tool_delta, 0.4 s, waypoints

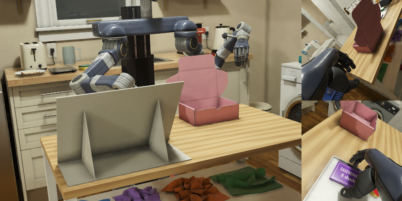R -34 460 1479, -8 98 19, 92 0 39, 70, tips 15 4 124, 24 89 125, 6 89 125, -10 40 66, -21 39 59. L 453 290 1968, -8 97 -25, 30 26 92, 26, tips 15 -27 124, 21 -68 125, 4 -67 125, -12 -67 121, -28 -70 109. Base. Camera 494, -1 23 97, 100 5 0

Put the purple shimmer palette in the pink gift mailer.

R499483505500500500501t500500500i500500500m500500500l500499499 L500500500500500500499t500500500m500500500r500501500l500500500 B500500500
